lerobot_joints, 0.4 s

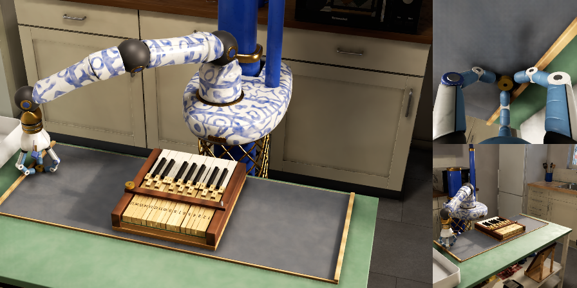R joints 29 73 -43 56 45 66 23, 471 -457 13, -1 0 -100, -1 -100 0, 36, tips 0 -26 132, 23 13 132, -22 13 132. Torso joints 518. Base. Camera 1909 507 1197, -80 -23 -55, -27 96 1
{"j1.pos": 29.3, "j2.pos": 72.6, "j3.pos": -43.4, "j4.pos": 56.1, "j5.pos": 45.2, "j6.pos": 66.0, "j7.pos": 23.1, "grip.pos": 25, "thumb_x.pos": 0.0, "thumb_y.pos": -25.7, "thumb_z.pos": 132.4, "index_x.pos": 22.6, "index_y.pos": 12.7, "index_z.pos": 132.2, "middle_x.pos": -22.1, "middle_y.pos": 13.0, "middle_z.pos": 132.0, "t1.pos": 518.4, "forward.pos": 0.0, "left.pos": 0.0, "turn_left.pos": 0.0}

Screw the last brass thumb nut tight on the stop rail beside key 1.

{"j1.pos": 29.3, "j2.pos": 72.7, "j3.pos": -43.3, "j4.pos": 56.1, "j5.pos": 45.2, "j6.pos": 65.9, "j7.pos": 23.1, "grip.pos": 13, "thumb_x.pos": 0.0, "thumb_y.pos": -16.0, "thumb_z.pos": 132.4, "index_x.pos": 13.9, "index_y.pos": 7.6, "index_z.pos": 132.2, "middle_x.pos": -13.4, "middle_y.pos": 7.9, "middle_z.pos": 132.0, "t1.pos": 518.4, "forward.pos": 0.0, "left.pos": 0.1, "turn_left.pos": 0.0}
